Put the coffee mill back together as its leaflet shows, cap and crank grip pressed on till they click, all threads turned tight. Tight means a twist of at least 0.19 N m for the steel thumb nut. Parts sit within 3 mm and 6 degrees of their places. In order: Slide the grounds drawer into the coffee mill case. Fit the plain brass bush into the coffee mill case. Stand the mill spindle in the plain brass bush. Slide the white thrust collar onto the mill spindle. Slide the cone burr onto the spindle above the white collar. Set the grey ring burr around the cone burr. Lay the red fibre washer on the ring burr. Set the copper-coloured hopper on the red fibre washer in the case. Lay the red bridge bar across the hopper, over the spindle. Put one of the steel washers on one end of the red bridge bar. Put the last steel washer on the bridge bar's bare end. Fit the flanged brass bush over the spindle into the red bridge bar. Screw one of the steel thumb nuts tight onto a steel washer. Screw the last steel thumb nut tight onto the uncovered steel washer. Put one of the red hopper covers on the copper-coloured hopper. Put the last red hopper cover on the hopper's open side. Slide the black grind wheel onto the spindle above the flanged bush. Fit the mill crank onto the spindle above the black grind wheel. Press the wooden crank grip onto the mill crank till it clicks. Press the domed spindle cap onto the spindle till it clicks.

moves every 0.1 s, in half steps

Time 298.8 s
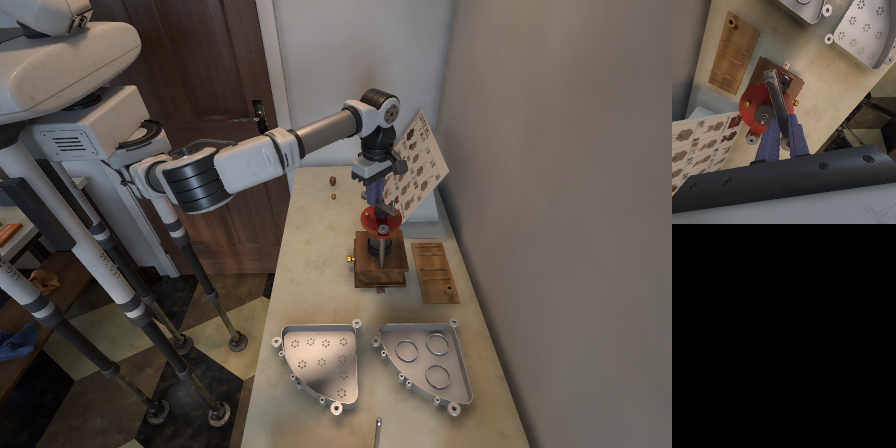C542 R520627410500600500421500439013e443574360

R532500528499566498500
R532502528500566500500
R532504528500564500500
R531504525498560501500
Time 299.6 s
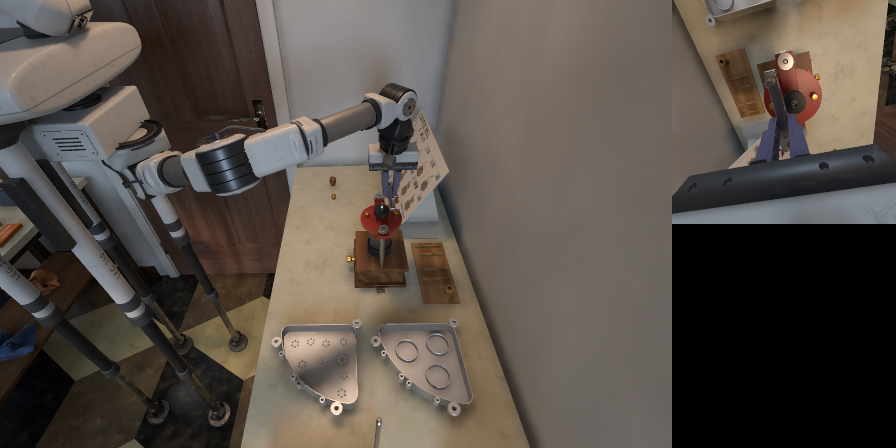C542 R530628418500600499400500502013e453574371

hold
R495502491501502497500
R488504479502504493500
R482506468500504489500e467510453
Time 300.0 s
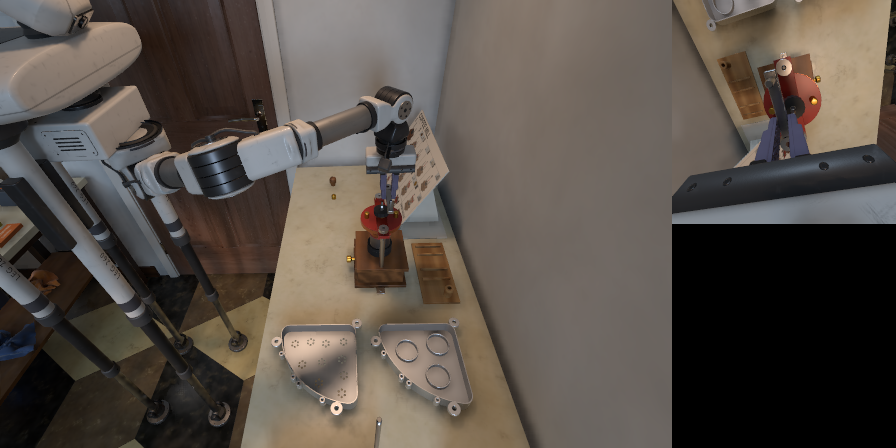C542 R528629415504600500400504504013e450574368

R478508465499506485500e464522445
R482512468499506487500e467520453
R487512477500504489500e473506468
R493508488
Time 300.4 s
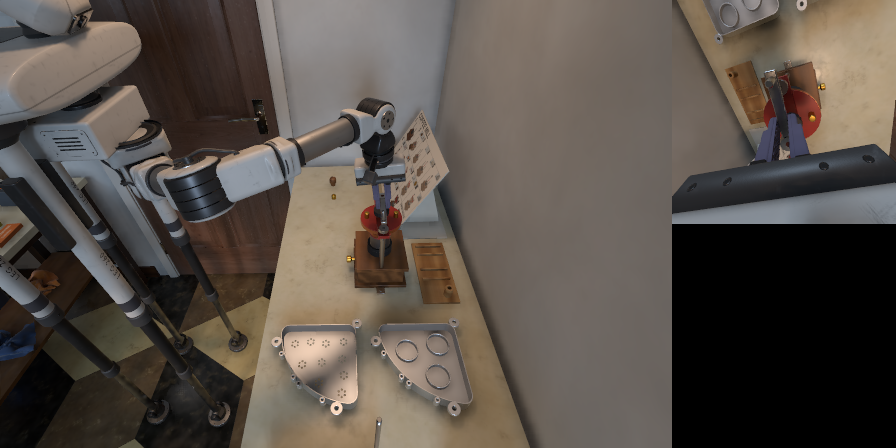C542 R524631409513599499401513508013e443577358

hold
hold
hold
R500500500
R500502500499502498500
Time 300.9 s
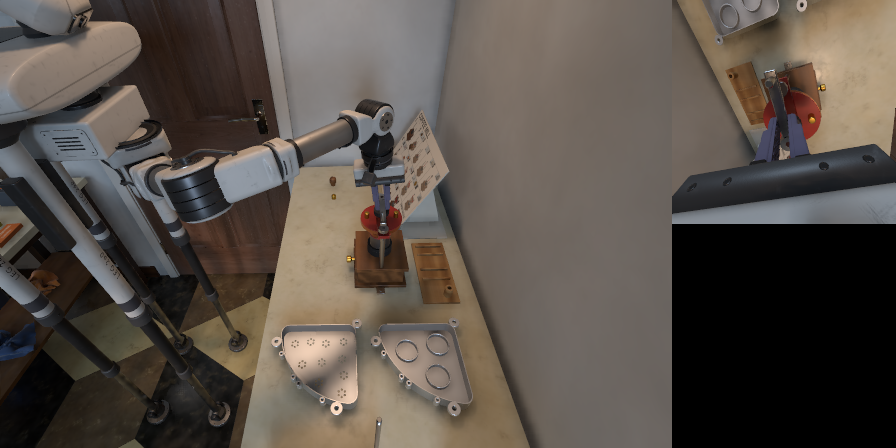C542 R524632409513599499401513508013e443577358

R500506500
R500508500
R500510500
R500512500
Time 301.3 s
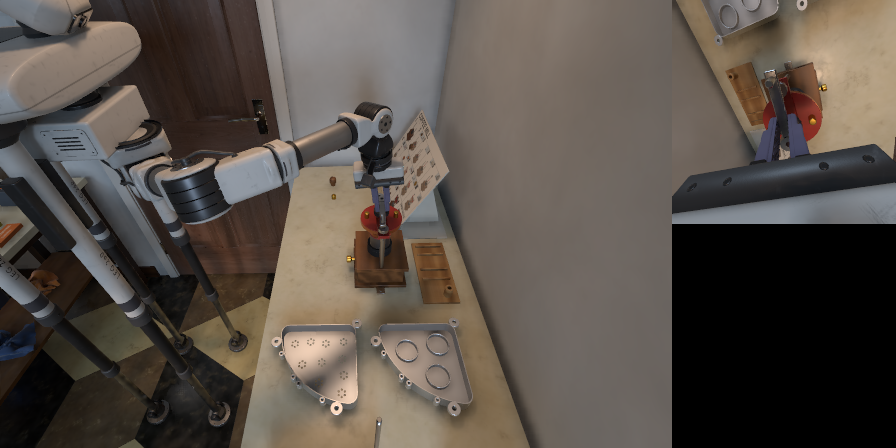C542 R524633409514599499401514509013e443577357

R498512501
R497510499
R497510499
R498510501
